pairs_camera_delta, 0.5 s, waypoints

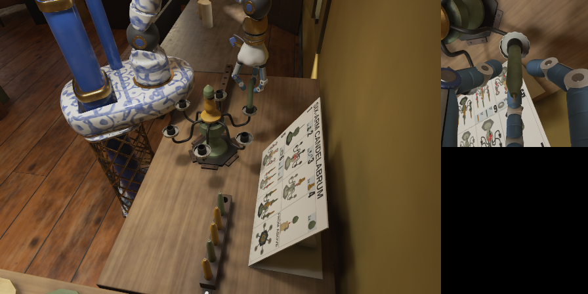R 98 -197 927, 2 69 73, 99 -13 10, 31, tips 0 -24 146, 20 12 147, -20 12 147. Base. Camera 1551, -5 -69 -72

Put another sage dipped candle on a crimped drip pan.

position x=-16 y=-2 z=-70 rotation rx=+0.0 ry=-0.1 rz=+0.1 grip=+1 thumb thumb_x=+0 thumb_y=+0 thumb_z=+0 index index_x=+0 index_y=+0 index_z=-1 middle middle_x=+0 middle_y=+0 middle_z=-1 | base forward=+0 left=+0 turn_left=+0.0
